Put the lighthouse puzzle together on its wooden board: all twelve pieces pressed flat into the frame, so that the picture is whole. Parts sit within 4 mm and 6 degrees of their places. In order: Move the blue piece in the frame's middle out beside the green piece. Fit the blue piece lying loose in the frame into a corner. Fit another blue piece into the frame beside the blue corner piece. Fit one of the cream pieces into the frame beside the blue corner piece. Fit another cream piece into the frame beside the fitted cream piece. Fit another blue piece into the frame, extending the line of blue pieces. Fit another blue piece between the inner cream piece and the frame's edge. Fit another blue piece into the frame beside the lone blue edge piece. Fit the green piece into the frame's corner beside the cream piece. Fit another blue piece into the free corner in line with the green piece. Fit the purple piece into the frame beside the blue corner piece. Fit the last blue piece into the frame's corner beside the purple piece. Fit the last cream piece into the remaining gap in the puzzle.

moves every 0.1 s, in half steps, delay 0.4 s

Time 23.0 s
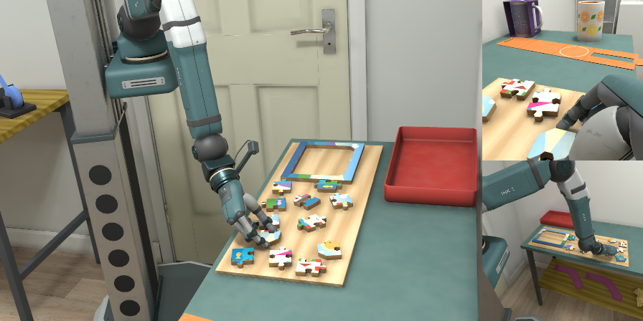C524 R496666522564574478469499405025t516517624i515571625m506544569e457548590

R500496500t500499500i500501500
R500492500t500497500i500503500
R501484498499498504500t500495500i500505500
R503478499502494511500t500483500i500519500m500500502
R504478498505484525500t500486500i500518500m500500503
R505482496507472539500t500490500m500500504
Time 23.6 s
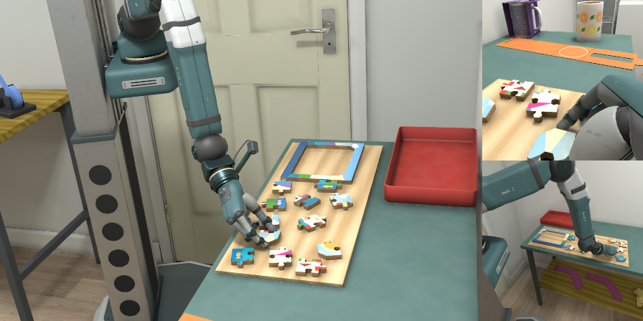C524 R496666522564573478468499405027t516516624i515572625m506544569e457548590

R508488496507460551500
R508492498504448558500m500500502
R508494498500440560500
R507496500495436557500
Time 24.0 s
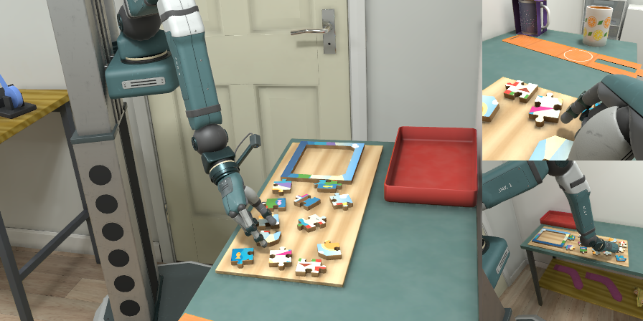C524 R496663522559579482473498404047t515504625i515587626m506544571e456543592

R508498503488434553500
R508498506482432548500
R507498507476430546500
R506500509470430545500
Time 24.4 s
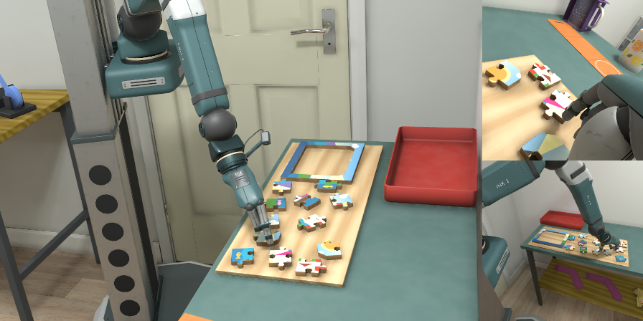C524 R496662522523597501514497401052t515501625i515592626m506544574e456539594

R504504512463434540500
R503504514458438537500
R500506514452442535500
R499506512450450531500
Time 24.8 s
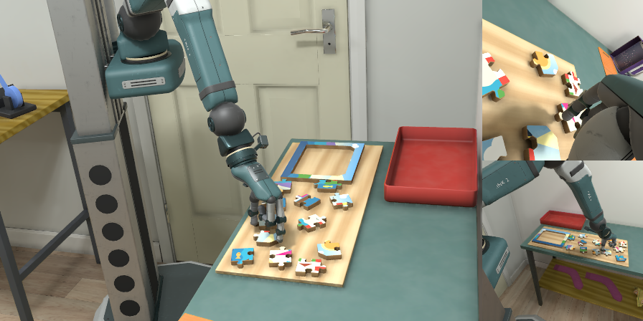C524 R496661523490599489560497420052t515501625i515592626m506544574e458538595

R498506511458464522500
R498504506471478514500
R498502503486490507500
R499502502
